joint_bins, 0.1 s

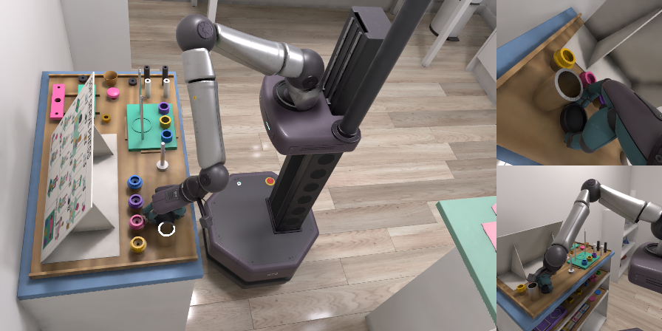R joints -4 69 55 104 -113 70 112, 475 287 31, 0 -14 -99, 100 0 0, 53, tips 15 12 124, 24 79 126, 6 82 125, -10 40 66, -21 39 59. Torso joints 727. Base. Camera 546 880 1116, -25 -55 -79, -97 19 17

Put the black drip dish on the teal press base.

128 128 128 128 128 128 128 94 128 134 127 128 126 127 128 125 127 128 128 126 128 128 127 128 128 128 128
